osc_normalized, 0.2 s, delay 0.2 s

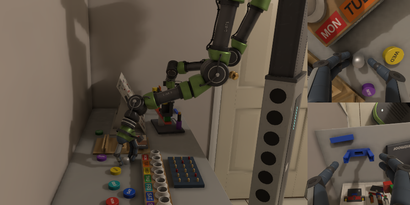R 571 -156 94, 0 0 -100, -67 75 0, 97, tips 0 -58 146, 12 56 147, -12 56 147. L 364 497 19, 0 0 -100, 3 100 0, 42, tips 0 30 145, 12 -29 146, -12 -29 147. Base. Camera -334 1276 578, 56 -78 -28, -81 -59 2

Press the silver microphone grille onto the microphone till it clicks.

[0.000, 0.000, 0.000, 0.000, 0.000, 0.000, -0.54, 0.000, 0.000, 0.000, 0.000, 0.000, 0.000, 0.000, 0.000, 0.000, 0.002, 0.000, 0.001, -0.001, 0.004, 0.000, 0.42, 0.000, -0.021, 0.000, 0.000, 0.026, 0.000, 0.000, 0.032, -0.006, 0.000, 0.000, 0.000]
